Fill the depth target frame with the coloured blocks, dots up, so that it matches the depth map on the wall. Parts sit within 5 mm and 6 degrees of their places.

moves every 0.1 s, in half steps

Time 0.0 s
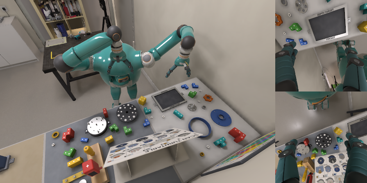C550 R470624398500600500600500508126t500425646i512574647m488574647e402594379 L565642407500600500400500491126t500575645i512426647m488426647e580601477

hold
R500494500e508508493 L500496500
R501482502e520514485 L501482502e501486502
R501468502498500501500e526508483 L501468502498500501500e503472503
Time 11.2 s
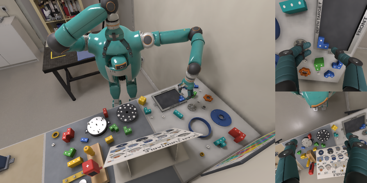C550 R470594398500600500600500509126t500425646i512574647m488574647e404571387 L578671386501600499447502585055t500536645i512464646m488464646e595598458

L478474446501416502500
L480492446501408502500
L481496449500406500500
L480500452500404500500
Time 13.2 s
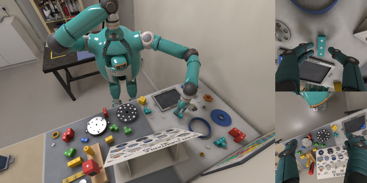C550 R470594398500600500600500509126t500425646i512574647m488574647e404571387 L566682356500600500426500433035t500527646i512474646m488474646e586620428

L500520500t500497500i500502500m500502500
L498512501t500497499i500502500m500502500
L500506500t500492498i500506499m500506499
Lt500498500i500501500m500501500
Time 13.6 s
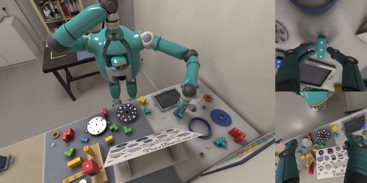C550 R470594398500600500600500509126t500425646i512574647m488574647e404571387 L566685356500600500426500433028t500522644i512477646m488477646e586621428

Lt500495499i500503499m500503499
Lt500503501i500499501m500499501
hold
hold
L498500501t500496500i500505500m500505500
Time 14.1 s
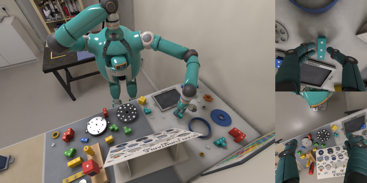C550 R470594398500600500600500509126t500425646i512574647m488574647e404571387 L566685356500600500426500433031t500524645i512476647m488476647e586621428

L498502501
Li500506500m500506500
Lt500496500i500505500m500505500
Lt500496501i500505500m500505500
Lt500501501i500506500m500506500
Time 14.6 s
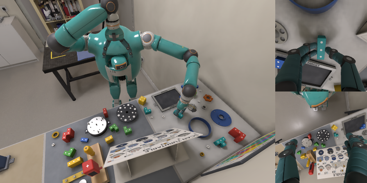C550 R470594398500600500600500509126t500425646i512574647m488574647e404571387 L566685356500600500426500433019t500518646i512483647m488483647e586621428

Lt500497499i500503499m500503499
L499496498t500493496i500505497m500505497
L499476498t500488495i500506497m500506497
L498450501i500507497m500507497
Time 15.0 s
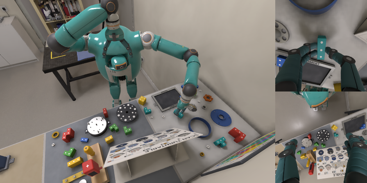C550 R470594398500600500600500509126t500425646i512574647m488574647e404571387 L566681356500600500426500433017t500518645i512484646m488484646e586621428

L494420508i500508497m500508497
L483406518500502500500
L457422542500512500500
L433452564500522500500
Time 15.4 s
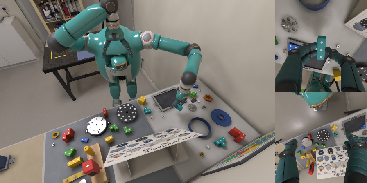C550 R470594398500600500600500509126t500425646i512574647m488574647e404571387 L559665363500600499422500437017t500518645i512484646m488484646e588613431

L422480576502526499500
L417496580503528501500
L418510582503528501500
L422524576501526502500
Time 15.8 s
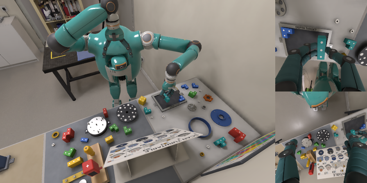C550 R470594398500600500600500509126t500425646i512574647m488574647e404571387 L542664379501600499411501454017t500518645i512484646m488484646e590610436

L441550557501516502500
L465570533
L485562513503502501500
L495540504
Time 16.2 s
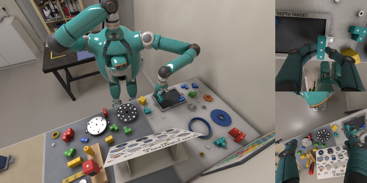C550 R470594398500600500600500509126t500425646i512574647m488574647e404571387 L535677385501600500409501459017t500518645i512484646m488484646e590616436

L500520500
L501512502
L500506500
hold
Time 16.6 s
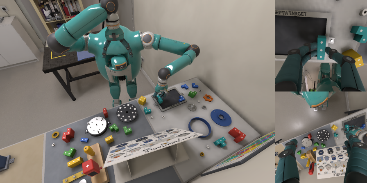C550 R470594398500600500600500509126t500425646i512574647m488574647e404571387 L535679385501600500409501459017t500518645i512484646m488484646e590617436

hold
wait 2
L500504500
L499510498499500498500
L499512498
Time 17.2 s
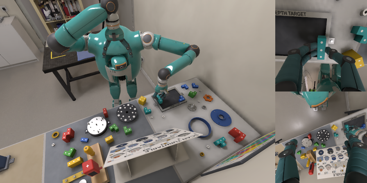C550 R470594398500600500600500509126t500425646i512574647m488574647e404571387 L535680385501600500409501459017t500518645i512484646m488484646e590618436

L500510500
L500512500
L500516500
L500514500e499500498
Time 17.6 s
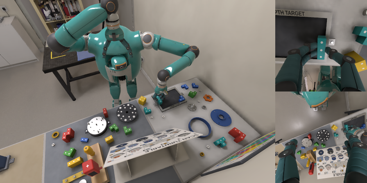C550 R470594398500600500600500509126t500425646i512574647m488574647e404571387 L535683385501600500409501459017t500518645i512484646m488484646e590620436

L500510500
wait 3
L500502500t500492497i500506498m500506498
L500504500t500497499i500502499m500502499
L500502500t500501500i500499500m500499500
L500496500t500502500i500498500m500498500
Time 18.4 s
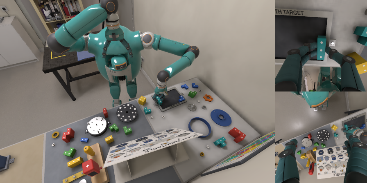C550 R470594398500600500600500509126t500425646i512574647m488574647e404571387 L535684385501600500409501459018t500518645i512483646m488483646e590619435

L499474498t500504500i500497500m500497500
L501448496500496500500t500504500i500496500m500496500
L499432484500478500500t500512500i500488500m500488500
L498432469500454500500t500516500i500483500m500483500
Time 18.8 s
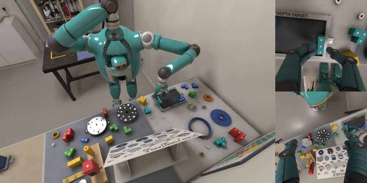C550 R470594398500600500600500509126t500425646i512574647m488574647e404571387 L535675384501600499412501453028t500524645i512478646m488478646e590615435

L499452458501430502500
L499476458501414502500t500508500i500491500m500491500
L499490458500406500500
L495496460500404500500
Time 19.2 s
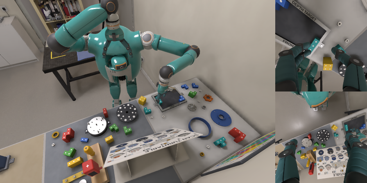C550 R470594398500600500600500509126t500425646i512574647m488574647e404571387 L535668375501600500453500412055t500537645i512464646m488464646e587615429

L492500465500402500500
L489500466500402500500
L484500470500404500500
L479502473500404500500
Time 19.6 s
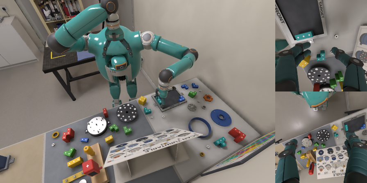C550 R470594398500600500600500509126t500425646i512574647m488574647e404571387 L532667368500600500523500403056t500537645i512464646m488464646e583618423

L472500480500402500500e480502473
L468500485500402500500
L463500491500402500500
L463502496499402498500
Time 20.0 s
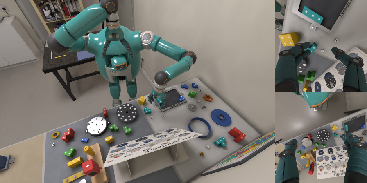C550 R470594398500600500600500509126t500425646i512574647m488574647e404571387 L526667364500600500582500442056t500537645i512464646m488464646e579619417

L460502499499404498500
L458504499500406500500
L456510500498412501500
L460520499500422500500
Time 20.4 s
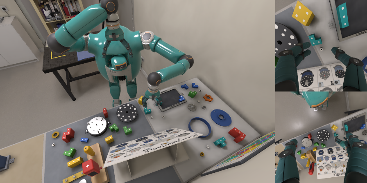C550 R470594398500600500600500509126t500425646i512574647m488574647e404571387 L517669364501600499600499507056t500537645i512464646m488464646e573622412

L471528501500450500500
L485530501500480500500
L496524501
L500514500
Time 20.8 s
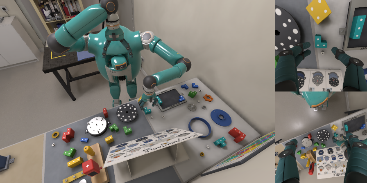C550 R470594398500600500600500509126t500425646i512574647m488574647e404571387 L513674364502600500595498530056t500537645i512464646m488464646e571626410

hold
hold
hold
L502522499t500498500i500502500m500502500
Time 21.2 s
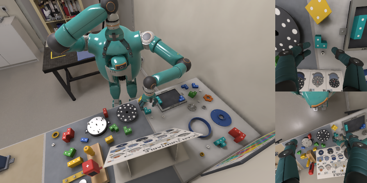C550 R470594398500600500600500509126t500425646i512574647m488574647e404571387 L513675364502600499596499529056t500537645i512464646m488464646e571626410

L502542499t500494500i500504500m500504500
L502544499t500498500i500502500m500502500
L500532500
L500522500t500502500i500499500m500499500
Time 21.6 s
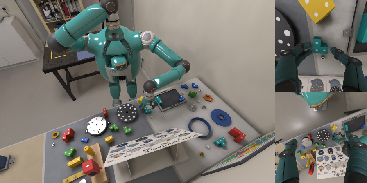C550 R470594398500600500600500509126t500425646i512574647m488574647e404571387 L513684364502600500596498529051t500534645i512466646m488466646e571630411

L500512500
hold
L500502500
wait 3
L498502501t500495500i500505500m500505500
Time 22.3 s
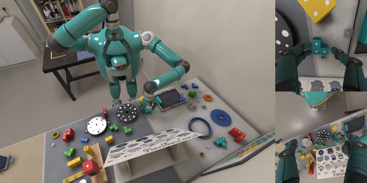C550 R470594398500600500600500509126t500425646i512574647m488574647e404571387 L513685364502600499596499529052t500535645i512466646m488466646e571631411

L498504501
L498504501i500505500
Lt500496500i500505500m500505500
Lt500496500i500505500m500505500
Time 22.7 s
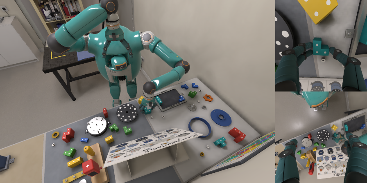C550 R470594398500600500600500509126t500425646i512574647m488574647e404571387 L513685364502600499596499529042t500530645i512471647m488471647e571631411

Lt500496500i500505500m500505500
Lt500499500i500501500m500501500
L500496500t500494499i500504499m500504499
L500472500t500490497i500507498m500507498
L503442501t500489497i500508498m500508498
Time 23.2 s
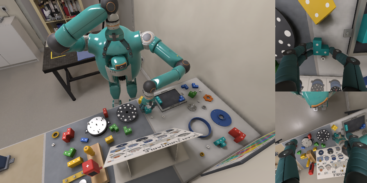C550 R470594398500600500600500509126t500425646i512574647m488574647e404571387 L513681364502600499596499529039t500529645i512473647m488473647e571630411

L513412506t500488497i500509498m500509498
L534398518
L567422537501496502500
L601462555501494502500
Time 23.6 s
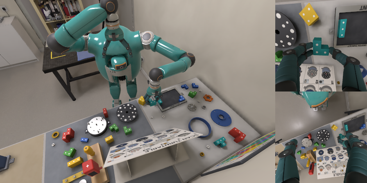C550 R469594398500600500600500509126t500425646i512574647m488574647e404571387 L523664370501600499595500531039t500528645i512473647m488473647e577620415

L616488565502494499500
L619496566502492499500
L616500565500492500500
L616502565500492500500
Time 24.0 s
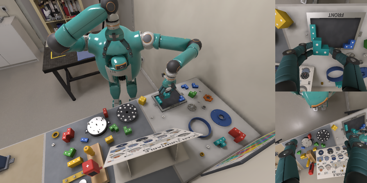C550 R470594398500600500600500509126t500425646i512574647m488574647e404571387 L548663384501600499593500536039t500528645i512473647m488473647e592610441

L617502567502492499500
L614506563502492499500
L598528554
L578552544500496500500
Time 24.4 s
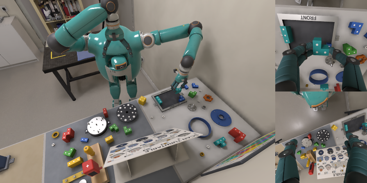C550 R470594398500600500600500509126t500425646i512574647m488574647e404571387 L571668397501600500592500540039t500528645i512473647m488473647e594591464

L546556525
L517544507
L500528500
L498514501
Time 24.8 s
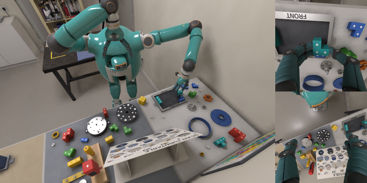C550 R470594398500600500600500509126t500425646i512574647m488574647e404571387 L575676398500600500591500541039t500528645i512473647m488473647e594590466

hold
L500502500
hold
hold
hold
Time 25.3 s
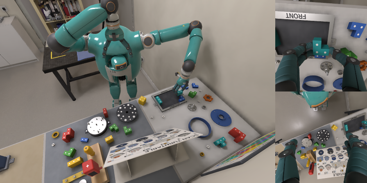C550 R470594398500600500600500509126t500425646i512574647m488574647e404571387 L575677398501600500591500541039t500528645i512473647m488473647e594591465

hold
L500504500499502498500
L500510500
L500512500
L500510500
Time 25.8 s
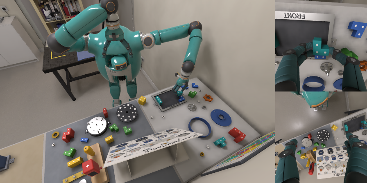C550 R470594398500600500600500509126t500425646i512574647m488574647e404571387 L575678398501600499591499540039t500528645i512473647m488473647e594592465

L499516498
L499524498
L502524499
L502518499
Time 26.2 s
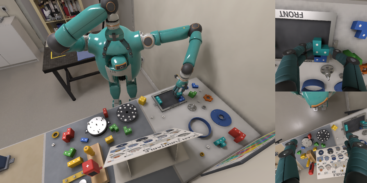C550 R470594398500600500600500509126t500425646i512574647m488574647e404571387 L575683398501600499591499540039t500528645i512473647m488473647e595595464

L500512500
L500508500
hold
hold
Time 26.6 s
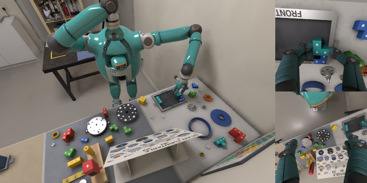C550 R470594398500600500600500509126t500425646i512574647m488574647e404571387 L575684398501600499591499540039t500529645i512472646m488473646e595596464

L500502500t500492498i500507498m500507498
L500504500t500497500i500502500m500502500
L500502500t500501500i500499500m500499500
L500498500t500502500i500498500m500498500
L500484500t500503500i500496500m500496500
L500464500t500504500i500496500m500496500
L500442500t500507500i500493500m500493500
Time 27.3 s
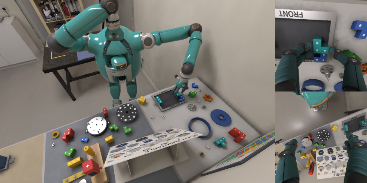C550 R470594398500600500600500509126t500425646i512574647m488574647e404571387 L575681398501600499591499541046t500532645i512469647m488469647e595593464

L500432500
L500440500t500504500
L500458500501500502500
L500478500
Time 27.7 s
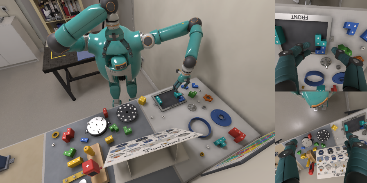C550 R470594398500600500600500509126t500425646i512574647m488574647e404571387 L575668398501600499592499540056t500537645i512464647m488464647e593586467

hold
hold
hold
B501500506
B504499515
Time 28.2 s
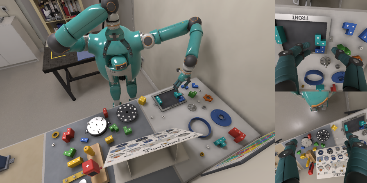C550 R470594398500600500600500510126t500425646i512574647m488574647e404571386 L575667399501600499591500541056t500537645i512464647m488464647e593586468

B507499527
B510499538
B513499548
B515498556
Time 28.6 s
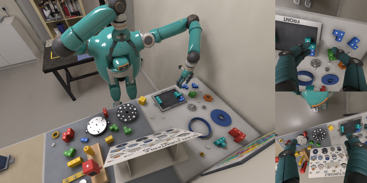C550 R479594395500600500598500522126t500425646i512574647m488574647e414571377 L583668410501600499585500552056t500537645i512464647m488464647e592586479

B516498564
B518498570
B519499575
B520499578
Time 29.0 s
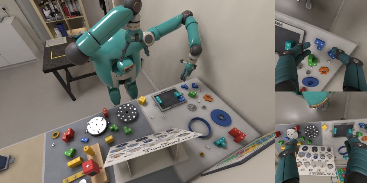C550 R495594394500600500591500542126t500425646i512574647m488574647e434571363 L594667430501600499572500569056t500537645i512464647m488464647e588586499

B521498579
B521498579
B520498578
B519498575
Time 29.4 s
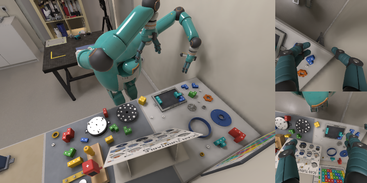C550 R512594396500600500578500562126t500425646i512574647m488574647e460571352 L600668455501600500554500584056t500537645i512464647m488464647e578586520

B518499570
B516499563
B514499555
B512498546
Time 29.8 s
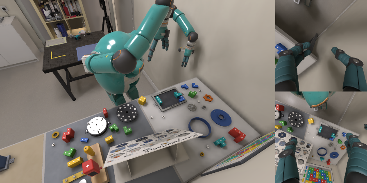C550 R525594401500600500566500575126t500425646i512574647m488574647e483571348 L601668475501600500538500592056t500537645i512464647m488464647e567586536

B510498537
B507499527
B504500515
hold
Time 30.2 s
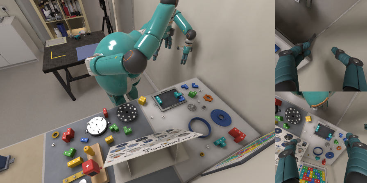C550 R530594404500600500561500580126t500425646i512574647m488574647e494571348 L600668482501600500532500595056t500537645i512464647m488464647e561586542

hold
hold
hold
hold
